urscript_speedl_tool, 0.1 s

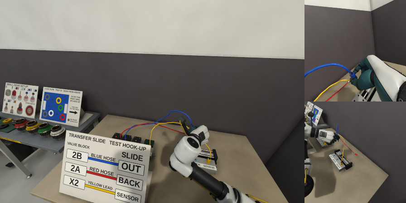R 218 417 456, -2 57 82, 96 -23 19, 3, tips 15 35 124, 16 60 126, 7 45 62, -10 44 56, -22 42 51. Base. Head -31 28. Camera 655, 0 48 87, 100 -1 0

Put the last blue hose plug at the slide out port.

speedl(in_tool([-0.224, -0.010, 0.056, 0.18, 0.10, 0.46]), a=5)
rq_move(254)
set_thumb([0.000, 0.000, 0.000])
set_index([0.000, 0.000, 0.000])
set_middle([0.000, 0.000, 0.000])
set_ring([0.000, 0.000, 0.000])
set_little([0.000, 0.000, 0.000])
set_base([0.000, 0.000, 0.00])
set_head([0.00, 0.00])
